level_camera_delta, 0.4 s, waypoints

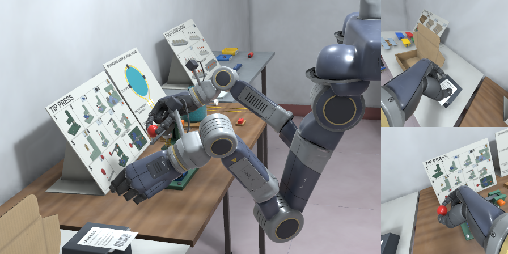R -132 511 1458, -59 63 -52, -66 0 75, 15, tips 14 25 124, 16 65 126, 7 45 63, -10 43 56, -22 42 51. L -171 503 1084, -55 62 57, 72 0 69, 19, tips 15 -23 125, 15 -71 125, 6 -44 74, -10 -40 66, -22 -39 60. Base. Camera 714, -2 33 94, 100 6 0

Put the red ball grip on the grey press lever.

R495501496500500500485t502517495i501484495m500500500r500500500l501499501 L500500500500500500499t500500500i500501500m500500500r500500499l501500499 B500501500
